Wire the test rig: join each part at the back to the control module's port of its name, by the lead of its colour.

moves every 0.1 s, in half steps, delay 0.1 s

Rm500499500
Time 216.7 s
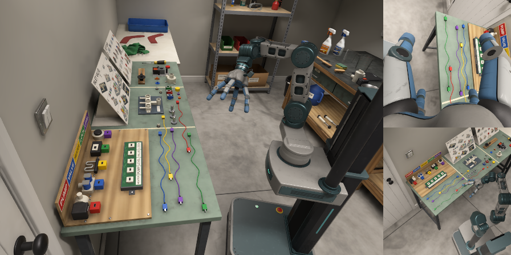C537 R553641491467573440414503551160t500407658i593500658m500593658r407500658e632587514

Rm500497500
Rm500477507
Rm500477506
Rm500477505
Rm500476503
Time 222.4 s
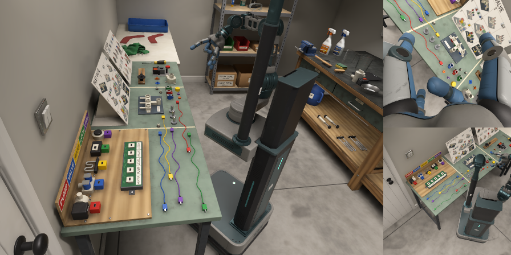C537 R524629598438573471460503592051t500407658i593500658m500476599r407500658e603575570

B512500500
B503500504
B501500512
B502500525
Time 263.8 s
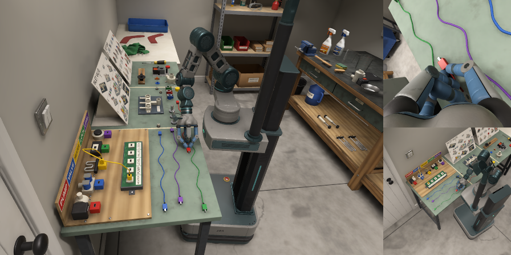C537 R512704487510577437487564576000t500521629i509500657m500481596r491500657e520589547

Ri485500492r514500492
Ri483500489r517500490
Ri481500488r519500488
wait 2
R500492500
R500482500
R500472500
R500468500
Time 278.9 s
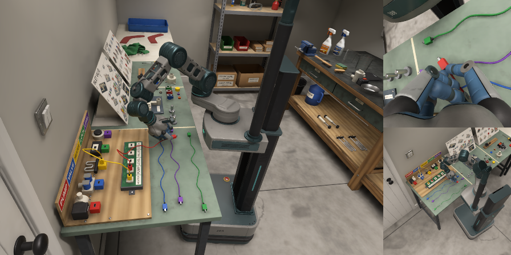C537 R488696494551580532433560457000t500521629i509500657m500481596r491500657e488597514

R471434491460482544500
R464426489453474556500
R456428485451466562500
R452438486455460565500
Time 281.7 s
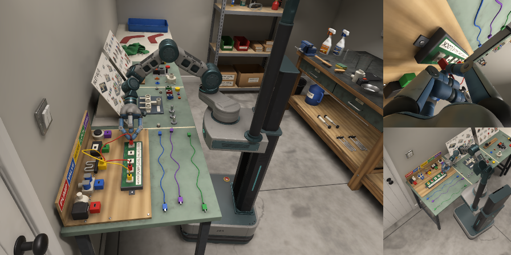C537 R443688477512561422512421440000t500521629i509500657m500481596r491500657e480607550

R501524496i493500495r508500495
R501526494500500498500i490500494r511500493
R501522494i487500492r514500491
R501524494i484500491r518500489
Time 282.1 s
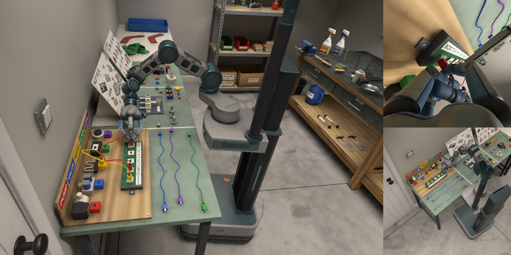C537 R443689477512560421512420441000t500521629i509500656m500481596r491500656e479608550

Ri484500492r518500490
hold
R500514498
R500508500
R500506500
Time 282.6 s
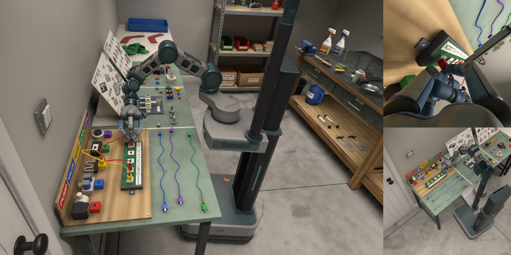C537 R443689477512560421511420441000t500521629i508500656m500481596r490500657e479608551

hold
hold
Ri509500500r491500500
hold
hold
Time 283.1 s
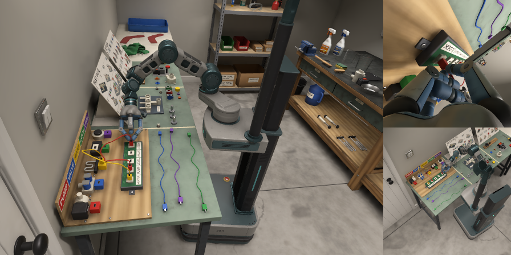C537 R443689477512561422511421440000t500521629i509500656m500481596r490500656e479608550

Ri509500500r491500500
Ri509500499r491500499
Ri511500500r491500499
Ri508500501r492500501
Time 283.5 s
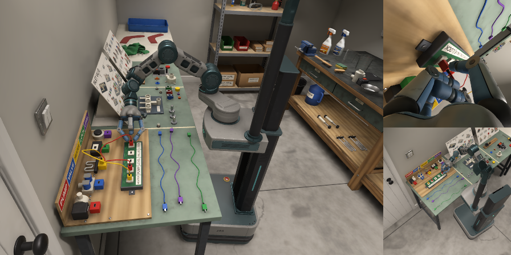C537 R443690477513561422511421440000t500521629i519500655m500481596r480500656e479608550

Ri504500502r496500502
hold
hold
R500500500504506499500
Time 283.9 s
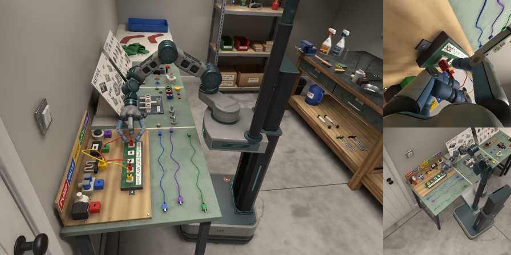C537 R443690477512561422511421440000t500521629i526500657m500481596r473500657e479608550

R500500500507514498500
R502500499512526495500
R505500497516538494500
R505498495520548495500
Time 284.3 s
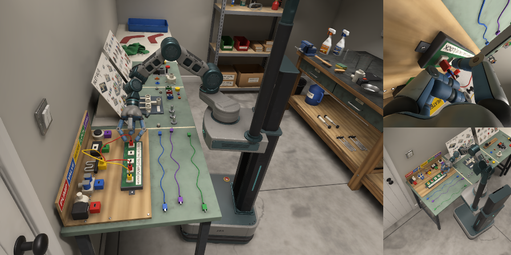C537 R443690477501567426497426433000t500521629i526500657m500481596r473500657e486601549

R506498493520556495500
R505498495518560494500
R506498493516562494500
R506500493514562495500
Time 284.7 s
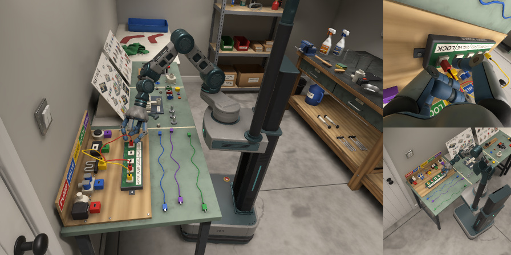C537 R443690477479575438469434431000t500521629i526500657m500481596r473500657e497592544

R504502491511564499500
R504502493508564500500e551480455
R504500491505564503500e546492450
R504500491503564505500
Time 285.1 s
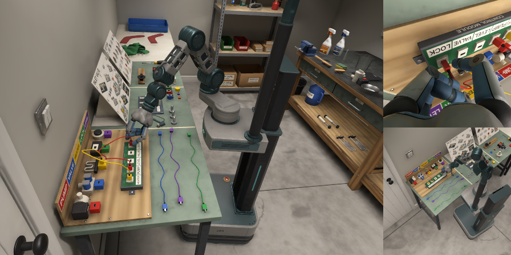C537 R444690476453579461437439452000t500521629i526500657m500481596r473500657e510585533

R504500491502562507500
R502502490500558508500
R502502492498550510500
R501502494498536508500
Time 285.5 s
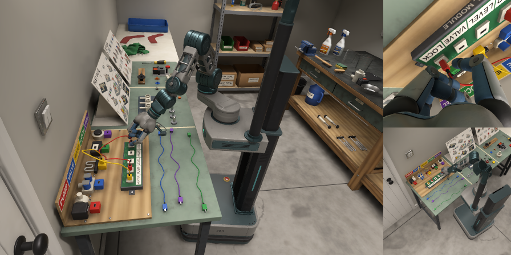C537 R444690475439577481427436477000t500521629i526500657m500481596r473500657e514586524

R501502496500522506500
R500502498501512502500
hold
R500502498500500500500
